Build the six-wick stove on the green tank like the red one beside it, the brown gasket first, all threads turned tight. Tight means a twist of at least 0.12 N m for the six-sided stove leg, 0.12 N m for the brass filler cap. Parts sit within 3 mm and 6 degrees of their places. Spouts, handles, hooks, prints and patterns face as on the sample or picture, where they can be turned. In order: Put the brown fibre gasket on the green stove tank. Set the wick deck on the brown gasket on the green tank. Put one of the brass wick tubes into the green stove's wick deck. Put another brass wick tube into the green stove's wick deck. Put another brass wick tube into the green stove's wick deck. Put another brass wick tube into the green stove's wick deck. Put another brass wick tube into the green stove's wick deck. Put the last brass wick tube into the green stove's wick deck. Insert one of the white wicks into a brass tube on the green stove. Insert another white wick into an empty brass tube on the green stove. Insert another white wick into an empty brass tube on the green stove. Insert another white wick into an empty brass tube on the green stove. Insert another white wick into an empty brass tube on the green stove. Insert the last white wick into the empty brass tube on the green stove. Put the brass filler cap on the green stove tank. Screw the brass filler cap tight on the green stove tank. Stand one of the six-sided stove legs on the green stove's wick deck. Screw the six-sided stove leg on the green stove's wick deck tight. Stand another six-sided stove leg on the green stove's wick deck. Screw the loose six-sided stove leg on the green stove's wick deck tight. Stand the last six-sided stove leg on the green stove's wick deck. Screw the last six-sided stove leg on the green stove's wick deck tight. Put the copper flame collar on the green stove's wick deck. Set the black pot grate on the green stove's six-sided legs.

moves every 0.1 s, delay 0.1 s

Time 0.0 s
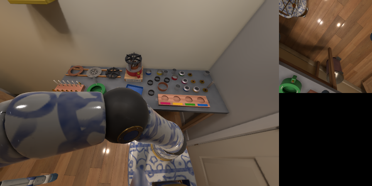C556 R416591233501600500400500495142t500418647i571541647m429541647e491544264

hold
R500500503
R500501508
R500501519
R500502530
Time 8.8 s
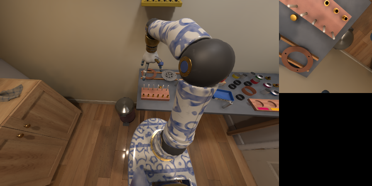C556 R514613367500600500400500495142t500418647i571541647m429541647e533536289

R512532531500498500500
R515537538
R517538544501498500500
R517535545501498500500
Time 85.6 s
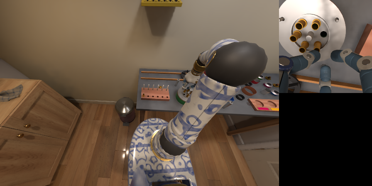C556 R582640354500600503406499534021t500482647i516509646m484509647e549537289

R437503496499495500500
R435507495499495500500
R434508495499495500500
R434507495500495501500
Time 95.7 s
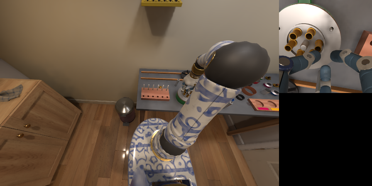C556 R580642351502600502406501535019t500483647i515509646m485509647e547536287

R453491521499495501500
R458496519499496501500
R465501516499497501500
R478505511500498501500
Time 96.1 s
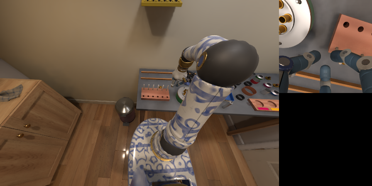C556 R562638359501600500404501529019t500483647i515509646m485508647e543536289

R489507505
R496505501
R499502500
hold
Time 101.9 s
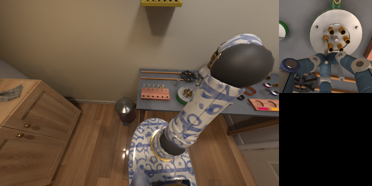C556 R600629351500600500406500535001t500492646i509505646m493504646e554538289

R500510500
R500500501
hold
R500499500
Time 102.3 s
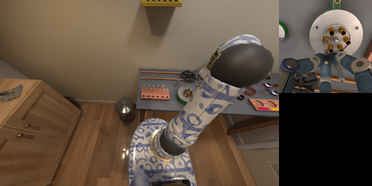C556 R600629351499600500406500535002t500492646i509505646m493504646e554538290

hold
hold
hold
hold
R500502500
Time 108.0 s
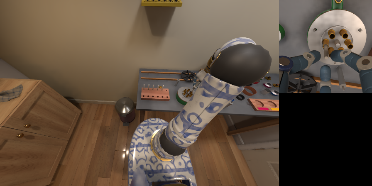C556 R600635350500600500406500535020t500482647i516509647m485509647e555539291

R500499500
hold
Rt500501500i499500500m501499500
Rt500505500i496498500m505497500
R499501500
Rt500505500i496497500m505497500
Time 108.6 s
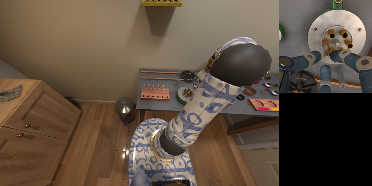C556 R600635350499600500406500535015t500485647i514508647m487508647e555539291

R499501500t500505500i495497500m505497500
Rt500505500i495497500m505497500
Rt500505500i495497500m505497500
R500501500t500505500i495497500m505497500
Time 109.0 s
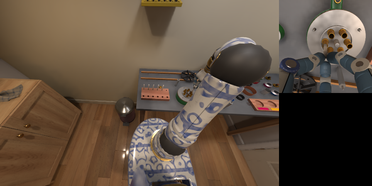C556 R599635350499600500406500535003t500491647i509505647m492504647e555539291

R500503500m502499499
R500504500t500505498i494497497m507496496
R500505500t500506497i493496496m508496496
R500505500
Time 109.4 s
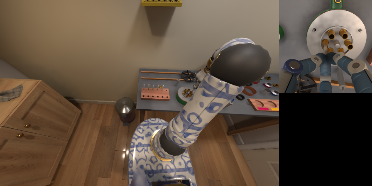C556 R599636350499600500406500535000t500493647i507504648m493504647e555539291

R499505500i493496496m508495496
R499506500t500507497i492496496m510494495
R500508500m509494495
R500509499
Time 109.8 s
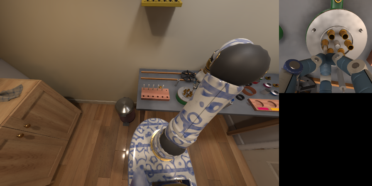C556 R599637351500600500406500535000t500494647i506503647m495503647e555539292

R500510499i492496495
hold
R500507500
hold
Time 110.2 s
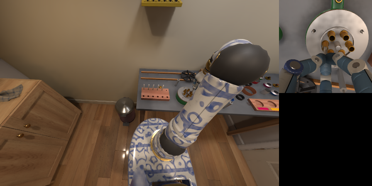C556 R600639351500600500406500535000t500494647i507503647m495503647e555540292

hold
R500506500
R499507500
R499509500
R500511500
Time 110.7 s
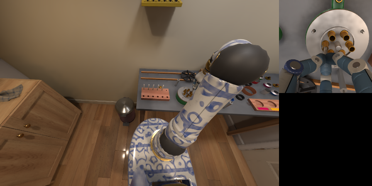C556 R600639351500600500406500535000t500494647i507503646m495503647e556540292

R500511500
R500511499
R499511499
R499511500
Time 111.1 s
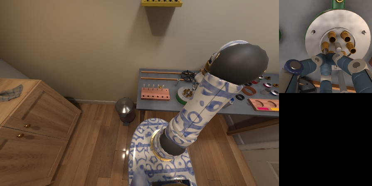C556 R600641351500600500406500535000t500494647i506503646m496503647e556540293

R500511500
R500512500
R500512500
R499511500m507494496
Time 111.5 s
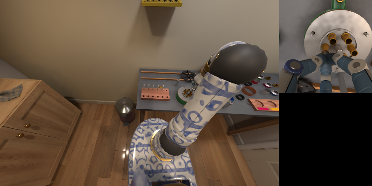C556 R600643351500600500406500535000t500494647i507503646m496503647e557541294

R499510499
hold
hold
R500507500
R500503500t500505497i493497497m506496496
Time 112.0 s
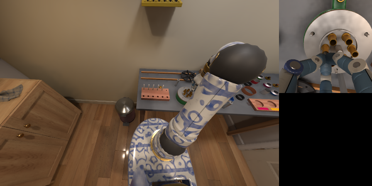C556 R600644351500600501406500535000t500494647i507503646m495503647e557541294

R500502500t500502499i497499499m502499499
R500500500t500499500i501500500m499500500
R500499500m499500500
R499497500t500498500i502501500m499501500
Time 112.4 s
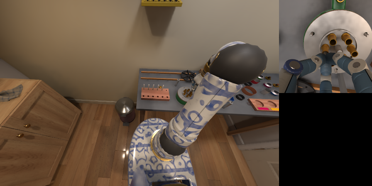C556 R599643350500600500406500535000t500494647i507503647m495504647e557541294

R496491501t500493500i505504500m494503500
R491486502t500492499i505504499m493504499
R479486504500499500500i504503500
R466489508500498500500t500499500i500501500m498501500
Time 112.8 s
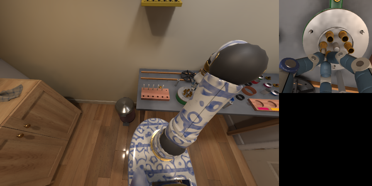C556 R598640351499600500406500535008t500488647i511506646m491506647e555540292

R454493510500497500500t500497500i503502500m496502500
R446495512500497500500t500498500i502502500
R441497513500497500500
R441498513500497500500
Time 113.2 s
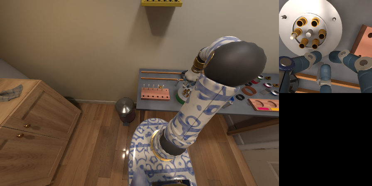C556 R580637355500600500405500532016t500484647i514508646m486508646e548537289

R443500513500496501500
R447503512500496501500
R456506510
R466508508500498501500
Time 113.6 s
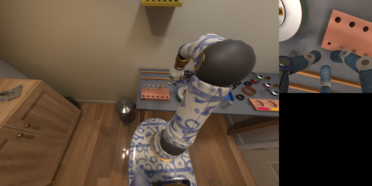C556 R556637360501600500404501527018t500483647i515509646m485509646e542536289

R479509505
R490508503
R497505501
hold
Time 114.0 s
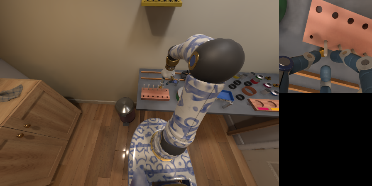C556 R546640362500600500403500525018t500483647i515509646m485509646e540537291

hold
hold
R501502500
R501505500500500499500
R501510500
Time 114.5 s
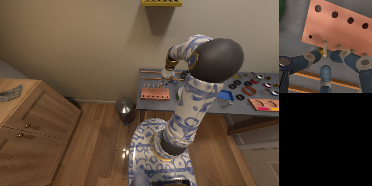C556 R546641362500600500403500525018t500483647i515509646m485509646e540537292

R500512500
R500510500
R500507500
hold
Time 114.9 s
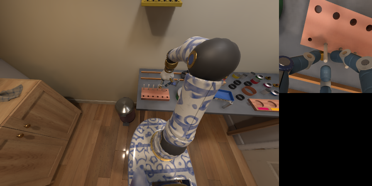C556 R546645362501600500403501525018t500483647i515509646m485509646e540538294

hold
hold
Rt500505500i496497500m504498500
hold
Rt500505500m504498500
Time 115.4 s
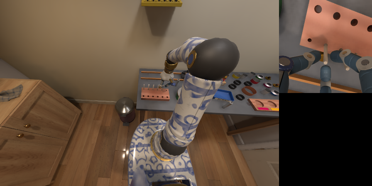C556 R546646362501600500403501525017t500484647i514508647m485509646e540538294

Rt500505500i496498500m504497500
Rt500505500i496498500m504497500
Rt500505500i496498500m504497500
Rt500501500i499500500m501499500
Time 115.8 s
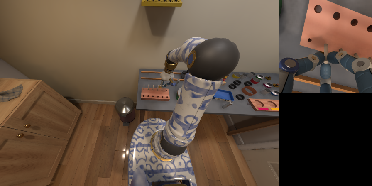C556 R546646362501600500403501525006t500490647i510506647m490506647e540538294

Rt500505496i492496495m507496495
Rt500511493i485491490m514492490
Rt500515491i481489487m519489487
Rt500514492m518490488
